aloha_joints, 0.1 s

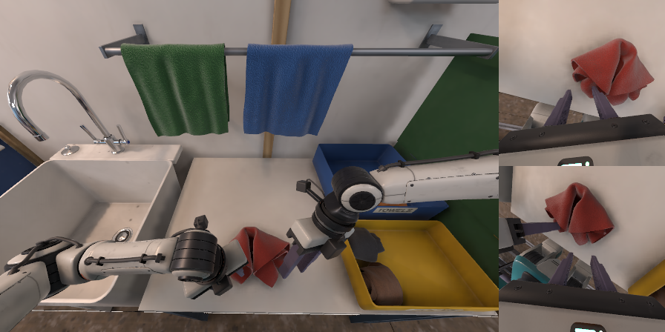R joints 96 48 -114 131 98 -59 56, 262 -108 890, -24 27 -93, 30 -89 -34, 44. L joints 41 30 -78 133 44 -99 120, 256 52 817, 7 -13 -99, 48 -87 15, 50. Torso joints 386. Base. Head 0 45. Camera 151 0 1357, 71 0 -71, 0 -100 0
[0.710, 0.516, -1.360, 2.320, 0.766, -1.729, 2.097, 0.39, 1.676, 0.835, -1.994, 2.282, 1.707, -1.030, 0.981, 0.34, 0.386, 0.000, 0.000, 0.000, 0.000, 0.787]

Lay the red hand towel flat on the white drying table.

[0.691, 0.520, -1.379, 2.296, 0.732, -1.700, 2.086, 0.39, 1.675, 0.836, -1.995, 2.282, 1.706, -1.030, 0.981, 0.34, 0.386, 0.000, 0.000, 0.000, 0.002, 0.787]
